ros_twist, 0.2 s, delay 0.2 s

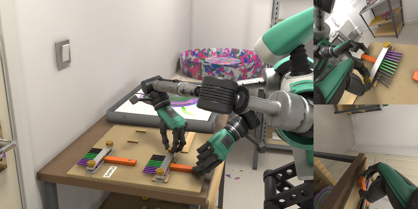R 383 269 33, 76 0 -65, 0 100 0, 35, tips 15 22 124, 24 72 125, 6 71 125, -10 40 66, -22 39 60. L 488 197 50, 0 1 -100, 86 -51 0, 17, tips 15 -30 124, 24 -60 125, 6 -63 125, -10 -43 56, -22 -42 51. Base. Camera 243 1273 577, 25 -91 -32, -96 -26 0

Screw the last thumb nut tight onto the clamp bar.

right_twist: {linear: {x: -0.001, y: 0.001, z: -0.002}, angular: {x: 0.00, y: 0.00, z: 0.00}}
right_gripper: {position: 0.004}
right_thumb: {thumb_x: 0.005, thumb_y: 0.023, thumb_z: -0.017}
right_index: {index_x: -0.006, index_y: 0.008, index_z: -0.009}
right_middle: {middle_x: 0.000, middle_y: 0.008, middle_z: -0.011}
right_ring: {ring_x: 0.000, ring_y: 0.000, ring_z: -0.013}
right_little: {little_x: 0.004, little_y: 0.000, little_z: -0.010}
left_twist: {linear: {x: 0.000, y: 0.000, z: 0.000}, angular: {x: 0.00, y: 0.00, z: 0.00}}
left_gripper: {position: 0.002}
left_thumb: {thumb_x: 0.000, thumb_y: 0.000, thumb_z: 0.000}
left_index: {index_x: 0.000, index_y: 0.000, index_z: 0.000}
left_middle: {middle_x: 0.000, middle_y: 0.000, middle_z: 0.000}
left_ring: {ring_x: 0.000, ring_y: 0.000, ring_z: 0.000}
left_little: {little_x: 0.000, little_y: 0.000, little_z: 0.000}
cmd_vel: {linear: {x: 0.000, y: 0.000}, angular: {z: 0.00}}
